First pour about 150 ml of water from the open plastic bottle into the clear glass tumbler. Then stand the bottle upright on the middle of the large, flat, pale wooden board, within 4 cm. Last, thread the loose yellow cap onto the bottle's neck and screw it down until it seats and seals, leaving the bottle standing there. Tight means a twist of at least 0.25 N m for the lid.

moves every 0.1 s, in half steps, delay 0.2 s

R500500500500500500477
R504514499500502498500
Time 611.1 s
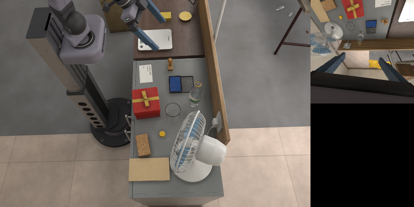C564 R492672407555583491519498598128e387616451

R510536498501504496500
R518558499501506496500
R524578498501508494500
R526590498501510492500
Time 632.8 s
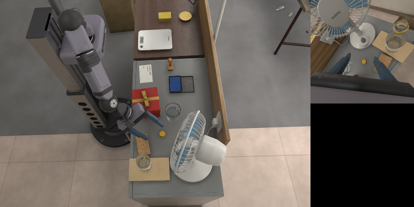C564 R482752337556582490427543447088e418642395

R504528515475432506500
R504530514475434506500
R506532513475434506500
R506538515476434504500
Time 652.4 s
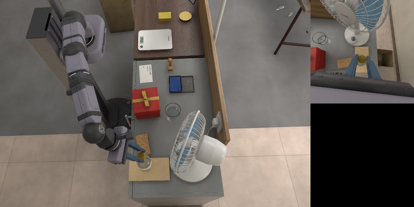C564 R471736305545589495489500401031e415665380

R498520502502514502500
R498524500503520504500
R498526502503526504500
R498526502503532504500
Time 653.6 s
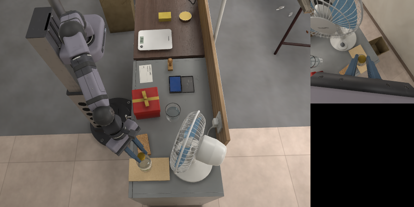C564 R471736304535589472438499422031e417649390

R501524504504536501500
R501524504504538501500
R500524502504538501500
R498524502504536501500
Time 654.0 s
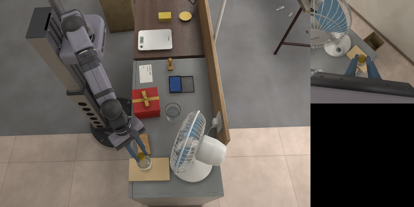C564 R470736304526589463419499441031e420646393

R499524504504536499500
R499524504504538499500
R501524504506538499500
R501524504506536499500
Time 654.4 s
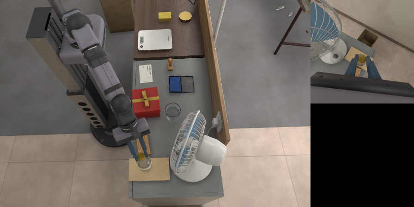C564 R470737304515589457406499466031e423646395

R501524504504536499500
R501524504506538499500
R501524504506538499500
R501524504504536497500
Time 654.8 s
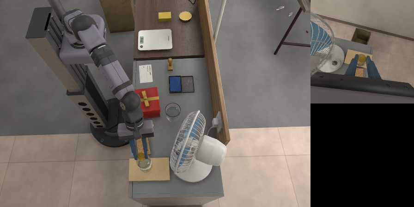C564 R470737304503589455400499492031e428649395

R501524506504536497500
R501524504506536497500
R501522504506530497500
R503520504504524497500
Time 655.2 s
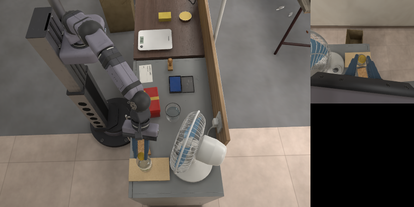C564 R469737304490589456402499519031e432655394

R503514504502516498500
R502510502502510498500
R502506500
R502502500502502498500
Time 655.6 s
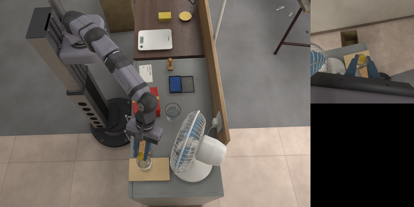C564 R469737304483589458407499537031e435661393

R502500500
hold
hold
R500500500500500498518
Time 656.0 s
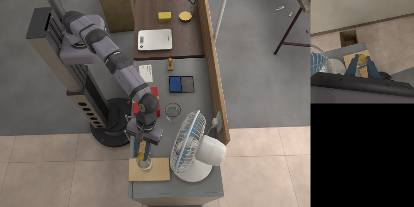C564 R469737304482589459408499539031e436662392

hold
hold
hold
hold
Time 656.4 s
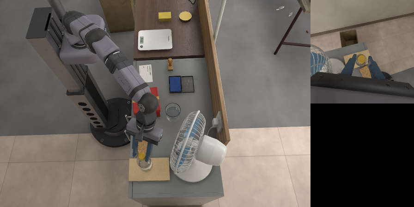C564 R469736304482590459408500539049e435662392

R502500500500492500500
R502500500500484500500
R500500500500472500500
R500500500500460500500
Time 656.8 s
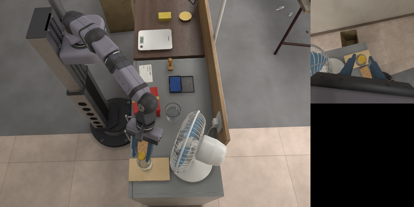C564 R470736304484590459407500536049e435661393

R502500500500452500500
R502500500500450500500
R502500500500452500500
R502500500500452500500
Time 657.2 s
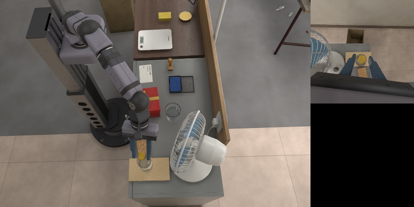C564 R470737304496590456400500509049e430652395

R502500500500450500500
R502500500498450500500
R502500500500450500500
R502500502500450500500
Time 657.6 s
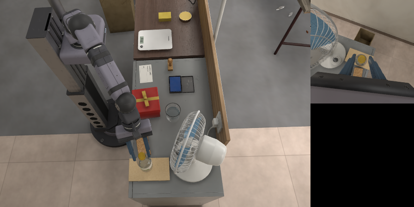C564 R470736304513589457404500472049e424646395

R502500502500448500500
R502500502500450500500
R502500500500456500500
R502502502498462500500
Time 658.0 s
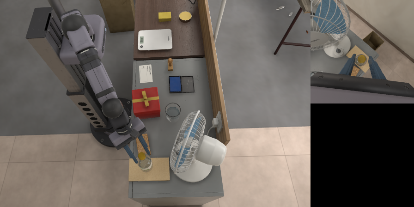C564 R471736304528589465421500438049e419646393

R502502502498472500500
R500500500500482500500
hold
hold
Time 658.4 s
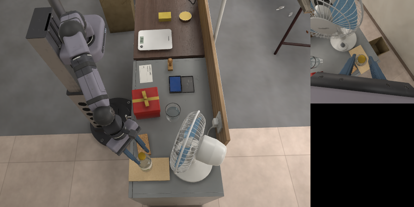C564 R471737304537589473442500419049e417649390

hold
R500500502500500500460
R500500500500500500460
R500500500500500500460
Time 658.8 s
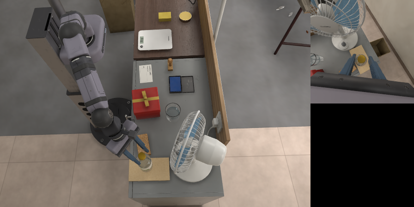C564 R471737304538589475445500417049e417650389

R500500500500500500490
R500500500500500500490
R500504502500500502490
R501510504
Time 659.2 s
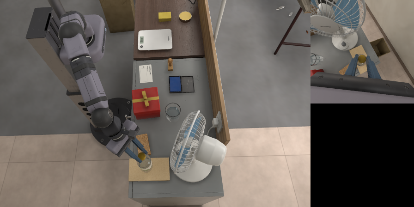C564 R471737304538589475445500417031e417649389

R501518504502502502500
R499528504505506503500
R499534504505510505500
R499542506505514505500
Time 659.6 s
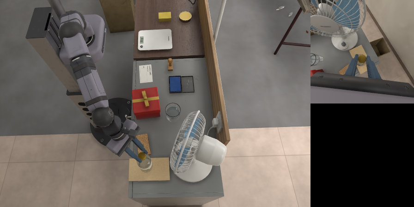C564 R471737304537589474444500417031e417649389

R497548507507520505500
R497552507509526505500
R497554507509528505500
R497554507509530505500
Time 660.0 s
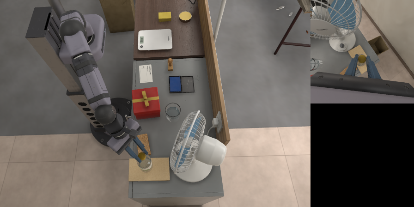C564 R471737304534589470435499424031e418649390

R497554509509528505500
R499554508509528505500
R499554508509524505500
R497554509509518505500
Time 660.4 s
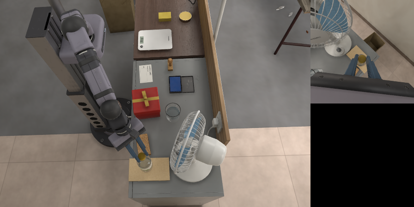C564 R471737304527589464420500439031e420647393

R497554509511512504500
R497554509511506504500
hold
hold
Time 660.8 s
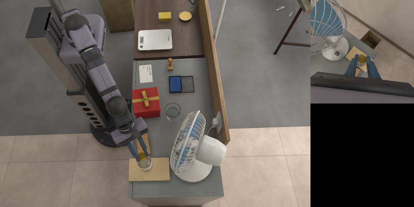C564 R471737304522589460413500451031e422647394

R497556509511504504500
R498558510511510504500
R498560510511516504500
R496560511511520504500
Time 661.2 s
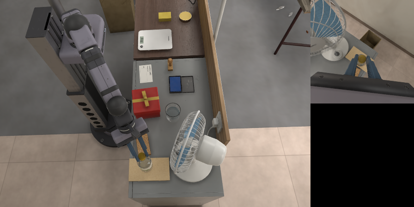C564 R471737304521589460412500453031e422647394

R496562511513522504500
R498562510512522502500
R498562510512522502500
R496562511513524504500
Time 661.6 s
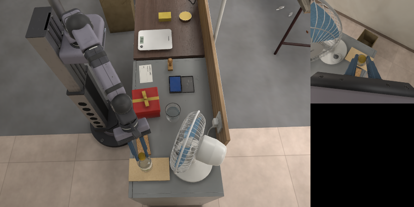C564 R471737304516589457406500465031e424647395

R496562511513524504500
R496562511512524502500
R496562511512524502500
R496562511512524502500
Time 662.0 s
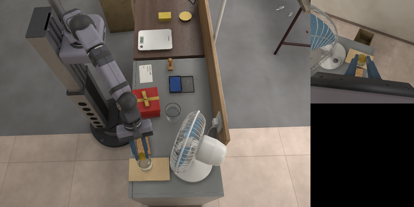C564 R471737304509589455402500480031e426648395

R498560510512522502500
R498560510512520502500
R496560511512516502500
R495560509510512502500
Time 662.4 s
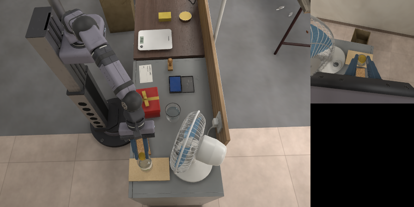C564 R470737304503589455400501495031e428650395

R495560509510510502500
R495560509512508502500
R497560509512508502500
R495560509510510502500
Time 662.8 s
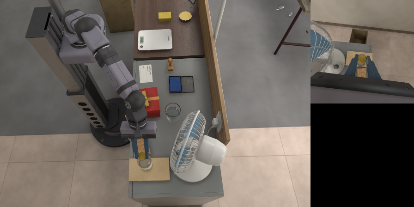C564 R470737304500589455400501503031e430651395

hold
R495560509512508502500
R495560507512508502500
hold
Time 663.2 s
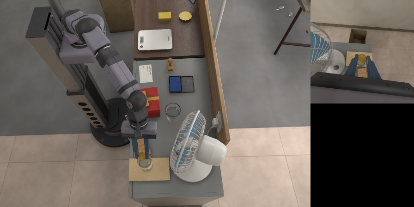C564 R470737304498589455400501506031e430652395

R495560509510506502500
R495560509510508502500
R495560509512508502500
R495560509512508502500
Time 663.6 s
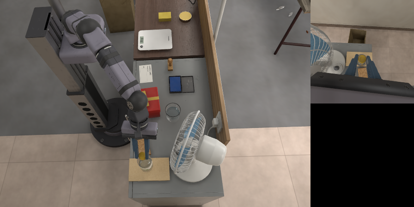C564 R470737304497589455400501509031e431653394

hold
hold
R497552507509504503500
R497542505
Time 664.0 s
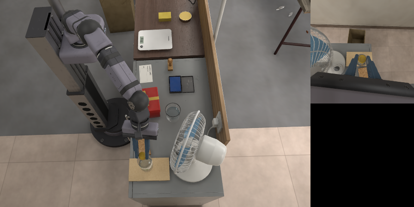C564 R471737304496589455401501512031e431653394

R499530504507504503500
R498518502504502501500
R500510502502502502500
R500502500500502502500
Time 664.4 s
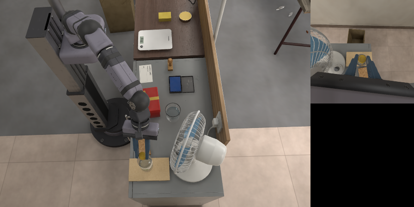C564 R471737304495589456401501513031e431653395

R500500500
hold
hold
hold
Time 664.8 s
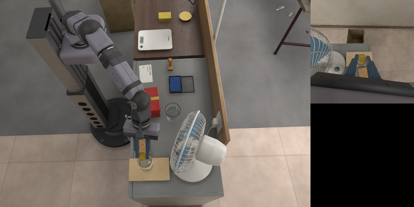C564 R471737304494589456401500514031e431653395

hold
R500500500500500500531
hold
hold
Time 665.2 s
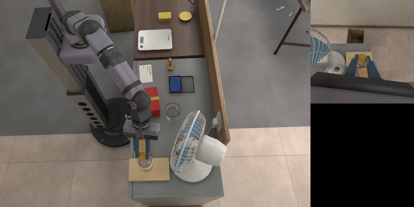C564 R471737304494589456401500514031e431653395

hold
R500500500
R499490504
R496476511500498500500
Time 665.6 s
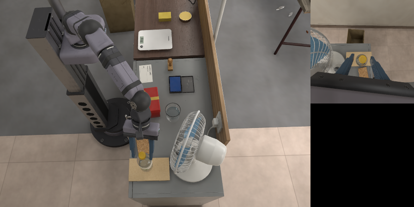C564 R471737304494589456401500514062e431653395

R491462522498494500500
R489450532494488501500
R486446543490482502500
R482448553490480502500
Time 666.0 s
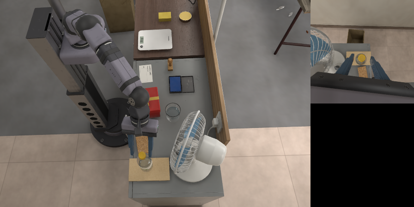C564 R470732307495589455401500512062e430648398

R481458558488476502500
R481466558488474500500
R484476551490478500500
R486484541492482499500
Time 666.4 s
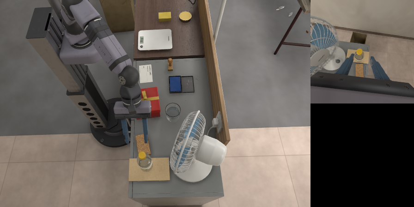C564 R466720317502585447400500496062e421631411

R492494526496488501500
R496498513498494500500
hold
R500500502
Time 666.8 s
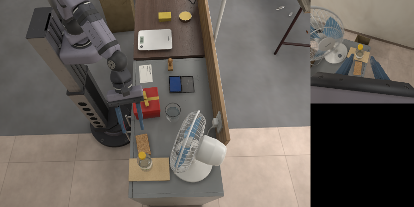C564 R463716326510581442402500482062e414624421

hold
hold
R500502500
hold
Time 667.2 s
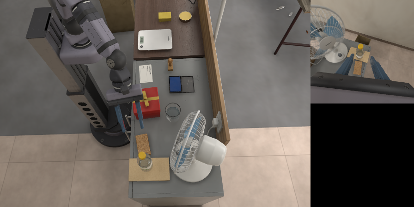C564 R463716327511581442402500481062e413623421

hold
hold
hold
hold
